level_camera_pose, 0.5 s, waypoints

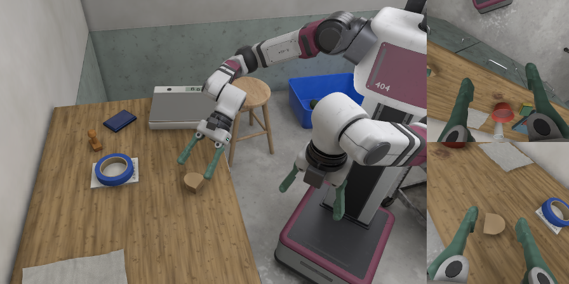R -46 682 605, -48 57 -66, -81 0 59, 74. L 198 555 409, 0 100 0, 82 0 -58, 100. Camera 756, 0 70 72, 100 0 0
R489671401452557434419500559074 L550639352500600500582500442100

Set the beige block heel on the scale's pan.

R487681399452557434419500559040
